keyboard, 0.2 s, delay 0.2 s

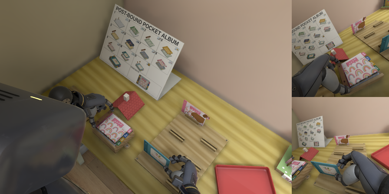R 103 825 315, -56 65 52, 67 -1 74, 20, tips 15 30 124, 24 64 126, 7 65 125, -10 40 66, -22 39 60. L -154 811 503, 14 98 -12, -67 0 -74, 56, tips 15 0 125, 15 -96 125, 7 -45 63, -10 -43 56, -22 -42 51. Base. Camera 896, 2 80 60, 100 -2 0

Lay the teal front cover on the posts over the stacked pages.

R> a1 f1 w1 x10 index 0 -1 0 middle 0 -1 0 L> a1 f1 x16
